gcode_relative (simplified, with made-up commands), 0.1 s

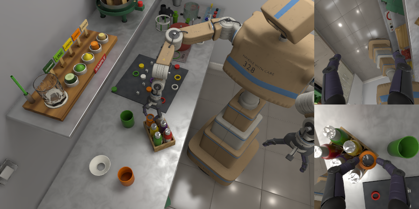R 556 -341 152, 34 5 -94, 17 -98 1, 39, tips 0 -25 145, 0 31 146. L 455 279 443, 0 0 -100, 0 -100 0, 126, tips 0 75 146, 0 -74 147. Base. Camera 1007 155 1260, -40 -39 -83, -69 73 -1

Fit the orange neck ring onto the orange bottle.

T1 G91 G1 X0.3 Y0.1 Z-5.4 A0.0 B0.0 C0.0 S24.9
